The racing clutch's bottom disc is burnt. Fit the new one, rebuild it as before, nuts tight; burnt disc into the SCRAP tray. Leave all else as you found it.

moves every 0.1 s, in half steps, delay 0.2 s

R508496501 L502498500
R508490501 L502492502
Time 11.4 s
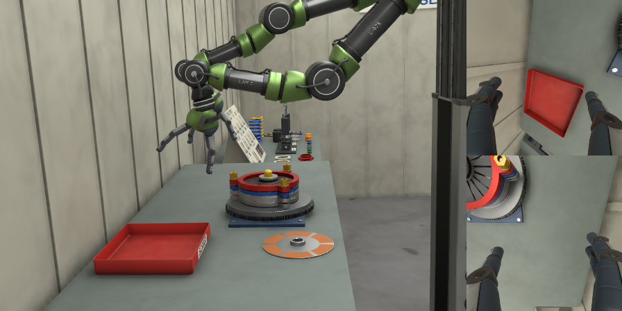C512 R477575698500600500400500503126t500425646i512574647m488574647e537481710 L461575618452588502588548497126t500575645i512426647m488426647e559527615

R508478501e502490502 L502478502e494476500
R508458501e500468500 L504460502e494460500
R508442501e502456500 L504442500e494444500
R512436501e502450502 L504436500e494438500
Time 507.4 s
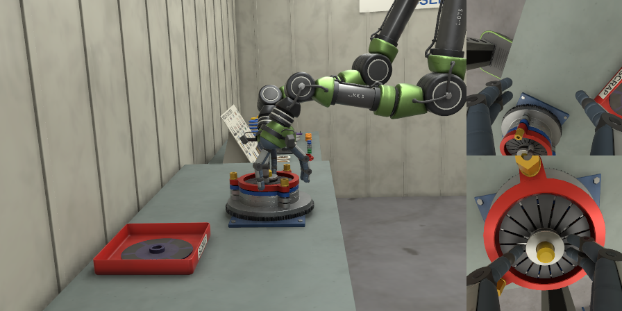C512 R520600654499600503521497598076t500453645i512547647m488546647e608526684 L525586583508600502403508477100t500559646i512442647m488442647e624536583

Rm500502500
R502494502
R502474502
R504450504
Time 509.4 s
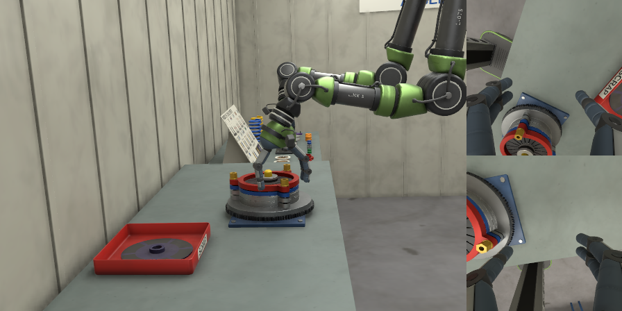C512 R542586711499600502521498598100t500441645i512557647m488558647e628534699 L525586583508600502403508477100t500559646i512442647m488442647e624536583

hold
hold
hold
hold
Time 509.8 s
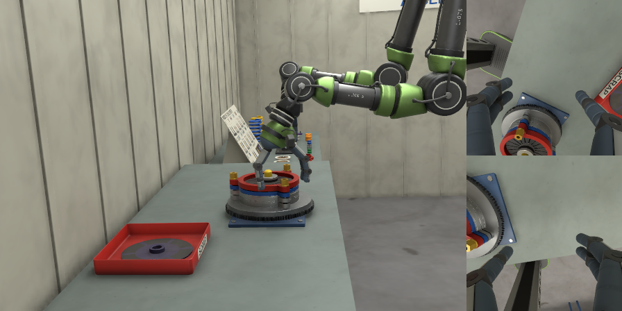C512 R544586717500600502521498598100t500441645i512557647m488558647e629534701 L525586583508600502403508477100t500559646i512442647m488442647e624536583

hold
hold
hold
hold
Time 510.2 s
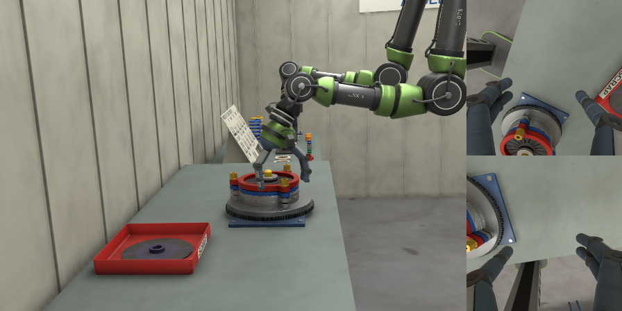C512 R544586717500600503521498598100t500441645i512557647m488558647e629534701 L525586583508600502403508477100t500559646i512442647m488442647e624536583

hold
hold
hold
hold
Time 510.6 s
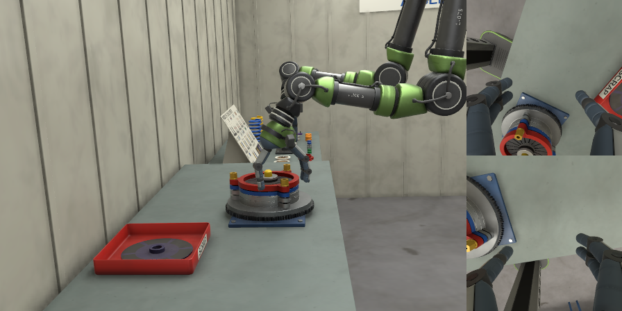C512 R544586717500600503521498598100t500441645i512557647m488558647e629534701 L525586583508600502403508477100t500559646i512442647m488442647e624536583

done
